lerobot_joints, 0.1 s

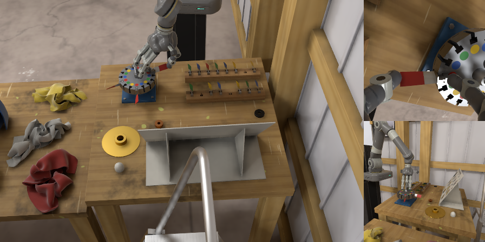R joints 6 17 5 120 -30 47 61, 524 -58 101, 6 -17 -98, 48 -86 18, 68, tips 0 -46 176, 30 94 176, 0 45 178, -30 95 176. Torso joints 749. Base. Camera 1717 162 1217, -63 -7 -77, -8 100 -3
{"j1.pos": 6.0, "j2.pos": 17.0, "j3.pos": 5.3, "j4.pos": 120.1, "j5.pos": -30.3, "j6.pos": 47.4, "j7.pos": 60.8, "grip.pos": 45, "thumb_x.pos": 0.0, "thumb_y.pos": -46.5, "thumb_z.pos": 175.8, "index_x.pos": 30.3, "index_y.pos": 94.0, "index_z.pos": 176.2, "middle_x.pos": 0.0, "middle_y.pos": 44.8, "middle_z.pos": 178.2, "ring_x.pos": -30.3, "ring_y.pos": 95.3, "ring_z.pos": 175.8, "t1.pos": 749.3, "forward.pos": 0.0, "left.pos": 0.0, "turn_left.pos": 0.0}

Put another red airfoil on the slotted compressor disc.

{"j1.pos": 6.0, "j2.pos": 17.0, "j3.pos": 5.3, "j4.pos": 120.1, "j5.pos": -30.2, "j6.pos": 47.3, "j7.pos": 60.8, "grip.pos": 46, "thumb_x.pos": 0.0, "thumb_y.pos": -48.5, "thumb_z.pos": 175.8, "index_x.pos": 30.3, "index_y.pos": 94.1, "index_z.pos": 176.2, "middle_x.pos": 0.0, "middle_y.pos": 45.9, "middle_z.pos": 178.2, "ring_x.pos": -30.3, "ring_y.pos": 94.9, "ring_z.pos": 176.0, "t1.pos": 749.3, "forward.pos": 0.0, "left.pos": 0.0, "turn_left.pos": 0.0}
